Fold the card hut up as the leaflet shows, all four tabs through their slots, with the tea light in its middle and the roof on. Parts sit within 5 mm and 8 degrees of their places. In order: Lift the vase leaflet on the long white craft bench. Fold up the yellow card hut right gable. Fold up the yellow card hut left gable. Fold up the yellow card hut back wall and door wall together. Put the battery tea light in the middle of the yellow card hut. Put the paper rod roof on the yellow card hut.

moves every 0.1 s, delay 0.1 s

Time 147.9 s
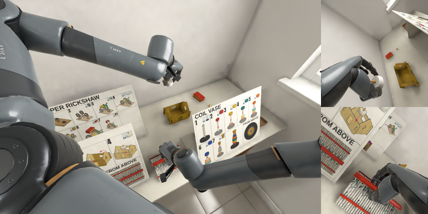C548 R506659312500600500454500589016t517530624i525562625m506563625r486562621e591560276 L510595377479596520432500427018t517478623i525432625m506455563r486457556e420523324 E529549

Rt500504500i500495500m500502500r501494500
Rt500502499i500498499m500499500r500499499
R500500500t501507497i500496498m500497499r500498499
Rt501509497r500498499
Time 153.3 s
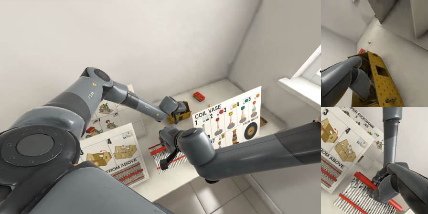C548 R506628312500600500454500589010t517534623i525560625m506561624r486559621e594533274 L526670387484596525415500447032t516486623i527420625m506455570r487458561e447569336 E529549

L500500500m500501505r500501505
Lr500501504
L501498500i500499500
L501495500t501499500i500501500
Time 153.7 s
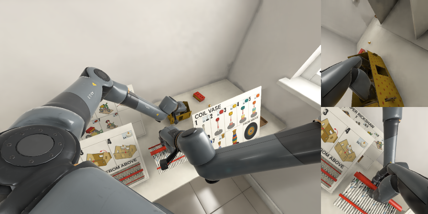C548 R506628312500600500454500589010t517534623i525560625m506561624r486559621e594533274 L526669387484596525415500447033t516486623i527417625m506456575r487460566e447569335 E529549

L500485500i500503500
L499473500i500504500
L500460500
L500452500i500502500e493460505
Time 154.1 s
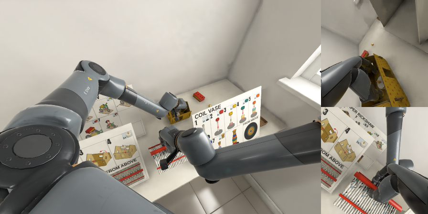C548 R506628312500600500454500589010t517534623i525560625m506561624r486559621e594533274 L526659387484596525415500447030t517486623i527421625m506456575r487460566e444561337 E529549

L500450500
L500455500i500501500
L500470500
L500487500
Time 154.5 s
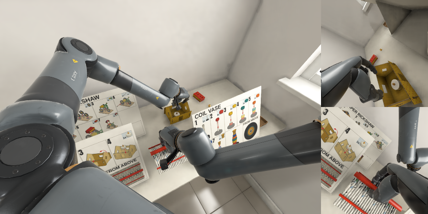C548 R506628312500600500454500589010t517534623i525560625m506561624r486559621e594533274 L526640387484596525415500447030t517485623i526422625m506456575r487460566e440547337 E529549

Rt501516494i499488495m500496498
hold
hold
hold
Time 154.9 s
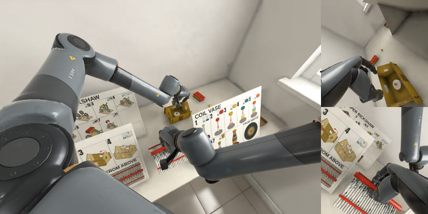C548 R506628312500600500454500589010t516533623i525559624m506560623r486560621e594533274 L526640387484596525415500447030t517485623i526422625m506456575r487460566e441546337 E529549

R494498518500501500500e487494507 L494478501
R489496537499503499500 L485458503499500499500
R487494544499503499500 L473455507496500498500e475464488
R489493544499503499500 L462462508494500497500e471467484
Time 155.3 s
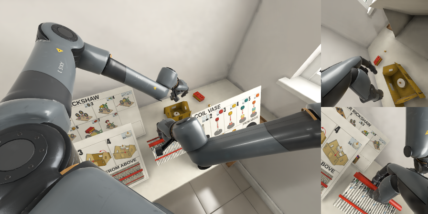C548 R502626327501600498457502590010t516533623i525559624m506560623r486560621e586530278 L518624389486597522415500447030t517485623i526422625m506456575r487460566e434536334 E529549

R497493545499503499500 L458464509494500496500e469469480
R504492544499503499500 L458466509494499497500
R510492543499503500500 L458465509494499497500e472480478
R515492542499503500500 L460467508493500497500e472488478
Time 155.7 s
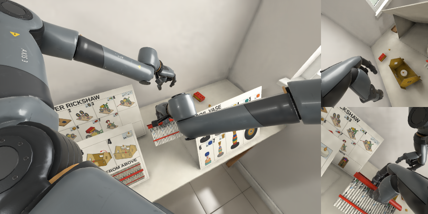C548 R504624346502600495461505592010t516533623i525559624m506560623r486560621e576526282 L499609393492599514415500447030t517485623i526422625m506456575r487460566e420525325 E529549

R519493541499503499500 L467474506494500497500e480493483
R523493539499503499500 L476481505496500498500
R528495535 L487490503
R532497532501502500500 L497496501
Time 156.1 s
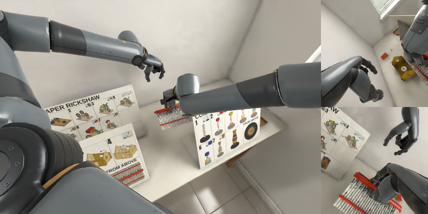C548 R515621363503600493464507593010t516533623i525559624m506560623r486560621e571524283 L491603394495599509415500447030t517485623i526422625m506456575r487460566e414523319 E529549

R536499529501501500500
R537500527502499500500e509513501
R538501524503498500500e512514500
R539502522503498501500e516519499
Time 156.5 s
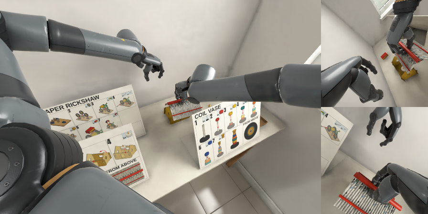C548 R530622374502600496463505593010t516533623i525559624m506560623r486560621e575530283 L491602394494599509415500447030t517485623i526422625m506456575r487460566e413523319 E529549

R540503522502498501500e516525499
R540503521502498500500e514526498
R540503521503498500500e510526499
R538503520503498500500e505527501
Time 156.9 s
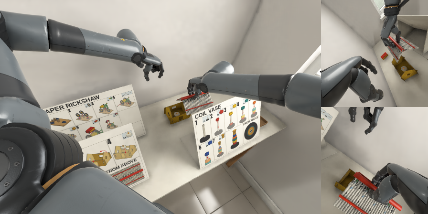C548 R546623383500600498460502592010t516533623i525559624m506560623r486560621e581541282 L491602394494599509415500447030t517485623i526422625m506456575r487460566e413523319 E529549

R529502515e501522500
R518501509501499500500t503517495i499490496r500496498e498513501
R508500505
R503500502
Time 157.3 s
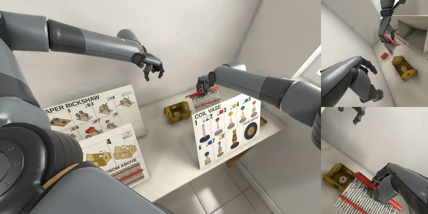C548 R555624388500600500459500591010t517534623i525559624m506560623r486559621e581548283 L491602394494599509415500447030t517485623i526422625m506456575r487460566e413523319 E529549

hold
Ri499489496r500498499
hold
hold
R481501498501499500500
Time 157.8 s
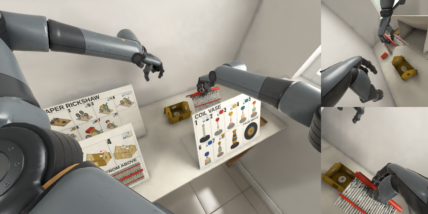C548 R555624388500600500459500591010t517534623i525560624m506561623r486559621e581549283 L491602394494599509415500447030t517485623i526422625m506456575r487460566e413523319 E529549

R462503497501498501500
R455504497501498501500
R455504497502498501500
R456505497502498501500e480496507
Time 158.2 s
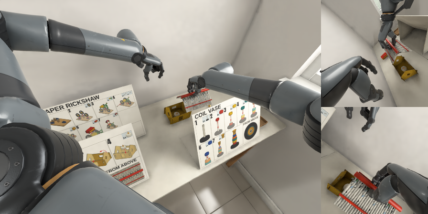C548 R537626387499600502456498590010t517534623i525560624m506561623r486559621e576547285 L491602394494599509415500447030t517485623i526422625m506456575r487460566e414523319 E529549

R458508497501498502500e479499506
R466518497501498502500e481511505
R477529498e482520503
R488533499e484525502
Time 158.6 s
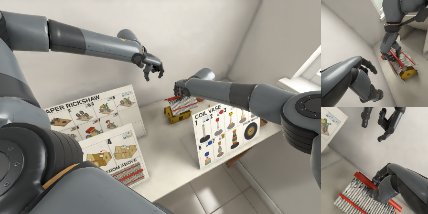C548 R522634386497600503454496589010t517534623i525560624m506561623r486559621e567551287 L491603394494599509415500447030t517485623i526422625m506456575r487460566e414523319 E529549

R497530500e487523500
R500523500t501516494e490518499
R500516500e493516499
R500508500
